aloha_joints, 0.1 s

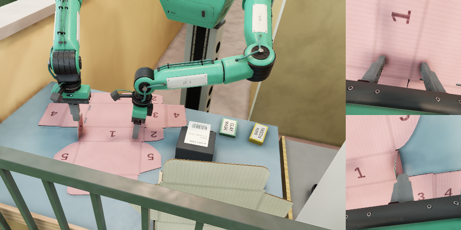R joints 90 12 -120 54 108 -66 8, 751 -127 859, 1 -2 -100, 50 -87 2, 0. L joints 65 21 -86 80 68 -71 -1, 637 41 796, 9 -15 -98, -87 -50 0, 70. Torso joints 666. Base. Camera 1261 471 1461, -71 -32 -62, -45 89 6
[1.137, 0.370, -1.497, 1.394, 1.186, -1.242, -0.015, 0.64, 1.569, 0.210, -2.101, 0.938, 1.880, -1.150, 0.144, 0.00, 0.666, 0.000, 0.000, 0.000]

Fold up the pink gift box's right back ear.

[1.125, 0.367, -1.502, 1.382, 1.181, -1.228, -0.019, 0.64, 1.573, 0.188, -2.117, 0.975, 1.882, -1.130, 0.198, 0.00, 0.665, 0.000, 0.000, 0.000]
